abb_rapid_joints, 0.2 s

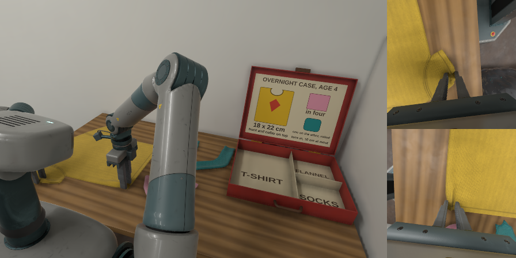R joints 140 -6 -131 106 -36 48 -21, 473 74 14, 0 -1 -100, 100 1 0, 21. L joints 135 77 -120 135 106 -93 -33, 384 388 15, 0 -1 -100, -100 -1 0, 21. Torso joints 456. Base. Camera -151 -340 651, 85 22 -48, 29 -96 6
T_ROB_R: MoveAbsJ [139.9,-6.1,-131.0,105.9,-36.2,47.8,-20.5], vmax, fine, tool0;
T_ROB_R: g_MoveTo 21.4;
T_ROB_L: MoveAbsJ [134.6,76.7,-119.9,135.5,106.5,-92.8,-33.1], vmax, fine, tool0;
T_ROB_L: g_MoveTo 20.7;
Set_torso [456.3];
Set_base [0.0,0.0,0.0];

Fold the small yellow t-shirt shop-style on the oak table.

T_ROB_R: MoveAbsJ [139.5,-6.1,-131.2,105.4,-36.3,48.0,-20.7], vmax, fine, tool0;
T_ROB_R: g_MoveTo 18.4;
T_ROB_L: MoveAbsJ [134.2,76.3,-120.0,134.9,106.3,-92.5,-33.4], vmax, fine, tool0;
T_ROB_L: g_MoveTo 20.6;
Set_base [0.0,0.1,0.0];
